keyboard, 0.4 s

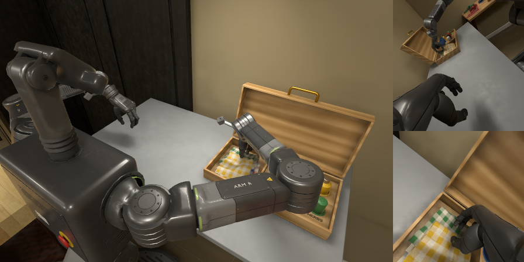R 195 663 692, -6 99 -9, 56 11 82, 23, tips 15 28 124, 24 66 125, 6 66 125, -10 40 66, -21 39 60. L -322 596 825, 0 100 0, -94 0 35, 39, tips 15 -20 124, 24 -74 126, 6 -74 125, -10 -40 66, -21 -39 60. Base. Camera 724, -1 62 79, 100 1 0

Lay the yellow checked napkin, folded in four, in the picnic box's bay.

R> d2 r36 w3 i4 l3 x1
